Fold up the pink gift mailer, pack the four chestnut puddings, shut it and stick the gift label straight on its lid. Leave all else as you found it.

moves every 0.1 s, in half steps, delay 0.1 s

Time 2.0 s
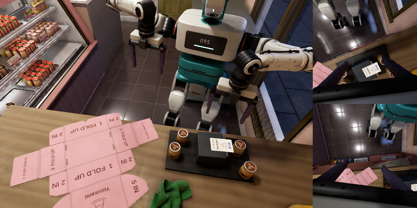C547 R490635432500600500591500460128e451580496 L571652374500600500592500460128e642596394

hold
B500500497
B500500490
B500500480
B500500471
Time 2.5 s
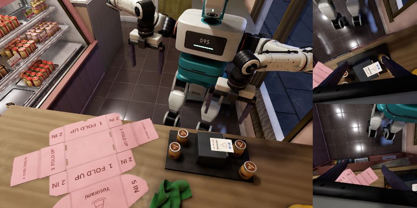C547 R488635434500600500591500458128e451580497 L568652374500600500591500458128e641596393

L498500501 B500500461
R499500502 B500500452
B500500445
L498500499 B500500439
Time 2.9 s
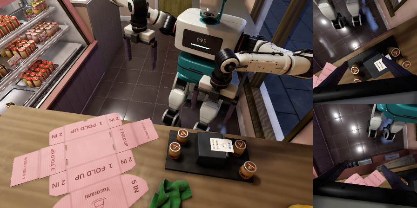C547 R480636446500600500585500447128e452580512 L552652376500600500584500447128e628595386

B500500433
R498500501 B500500427
B500500424
B500500422
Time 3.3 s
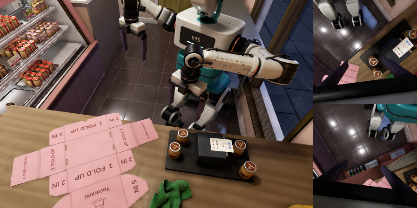C547 R470636467500600500571500430128e456580537 L526652384500600500571500430128e603595378

B500500421
B500500421
L499500502 B500500422
B500500425
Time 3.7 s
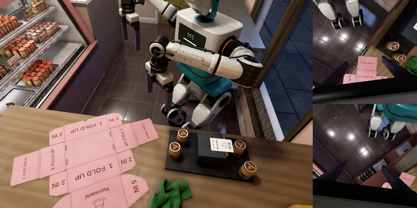C547 R465636493500600500552499415128e468580564 L499652399500600500552500415128e573595375

B500500429
B500500435
L501500498 B500500441
R501500498 B500500448
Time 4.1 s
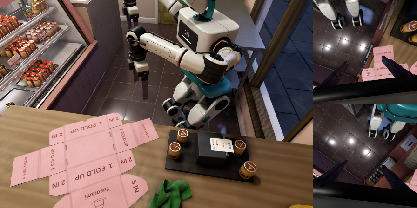C547 R466636517500600499533499406128e485580586 L479652418500600500533500406128e545595379

B500500455
B500500464
L501500498 B500500473
R501500498 B500500483
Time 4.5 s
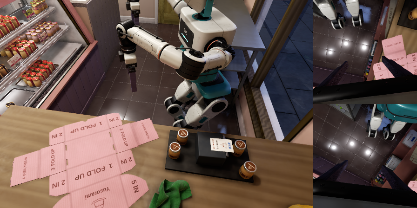C547 R469636530500600499521499402128e498580598 L469652431500600500521500402128e528595384

L503500497
L502500499 B504500499
B513500501
B523500500
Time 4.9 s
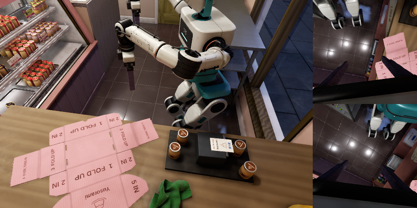C547 R469635532500600500519500402128e500580600 L467652433500600500519500402128e525596385

B533500500
B542500500
B549500500
B555500500
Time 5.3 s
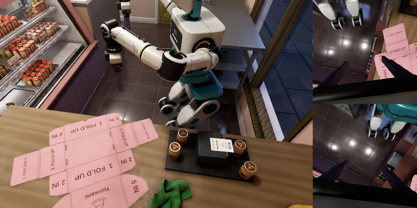C547 R454635529500600500519500402128e487580597 L452652430500600500519500402128e512596382

R498500499 B560500500
B564500500
B566500500
B567500501
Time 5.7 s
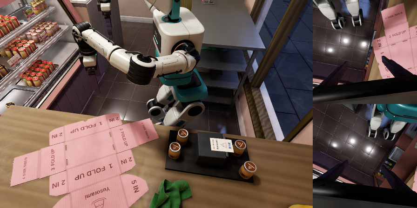C547 R427635524500600500519500402128e461580592 L425652424500600500519500402128e486596377

B567500501
B565500500
B561500500
B556500500
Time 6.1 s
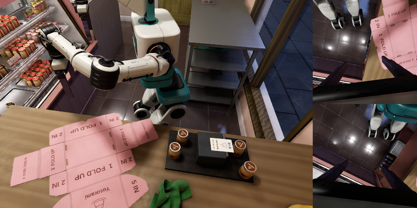C547 R398636518500600500519500402128e432580586 L396653418500600500519500402128e457596372

B550500500
B543500500
B534500500
B525500500
